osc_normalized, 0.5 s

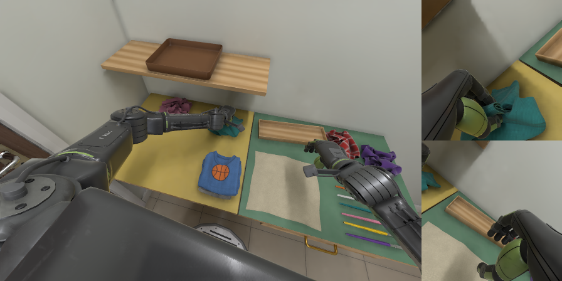R 460 -204 190, 26 4 -96, 95 16 26, 48, tips 15 15 124, 21 78 126, 4 78 125, -13 79 122, -28 81 110. L 643 123 67, 30 -3 -95, -95 9 -30, 3, tips 15 -29 124, 19 -46 124, 4 -47 125, -13 -47 122, -28 -90 109. Base. Head 20 55. Camera 91 24 677, 54 20 -82, 34 -94 0

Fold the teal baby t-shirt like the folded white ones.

[0.002, -0.002, -0.001, 0.000, 0.000, 0.000, 0.01, 0.000, 0.000, 0.000, 0.000, 0.000, 0.000, 0.000, 0.000, 0.000, 0.000, 0.000, 0.000, 0.000, 0.000, 0.000, -0.083, 0.138, 0.100, -0.027, -0.173, -0.003, 1.00, 0.000, 0.000, 0.000, 0.000, 0.000, 0.000, 0.000, 0.000, 0.000, 0.000, 0.000, 0.000, 0.000, 0.000, 0.000, 0.000, 0.000, 0.000, 0.000, 0.000]
